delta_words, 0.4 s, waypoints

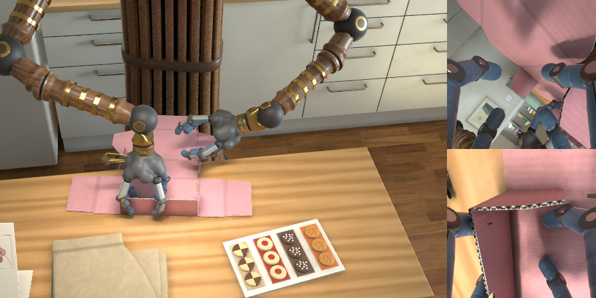R -163 1486 1229, 0 97 -23, 72 16 67, 82, tips 0 -51 179, 51 0 179, 0 50 179, -52 0 179. L -44 1441 1447, -88 47 3, 47 88 -1, 78, tips 0 49 179, 49 0 179, 0 -48 179, -49 0 179. Base. Camera 2365, 3 71 70, 100 -5 0

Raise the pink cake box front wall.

R left 1 down 12 tipnear 2 open 9t500502499i509506503m506510503r499500500 L left 3 up 16 near 22 tipleft 1 open 1t500500500i500500500m500499500r500500500 B500500500
